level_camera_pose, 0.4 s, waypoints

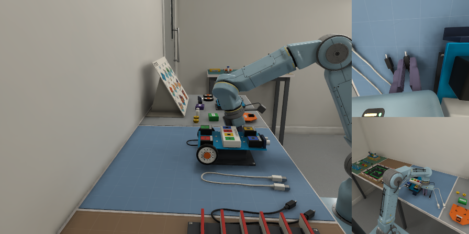R 235 349 910, 34 94 6, 9 4 -100, 11. Base. Camera 376, 0 29 96, 100 1 0
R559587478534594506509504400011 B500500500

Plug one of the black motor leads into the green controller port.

R556574474513597521480523405000
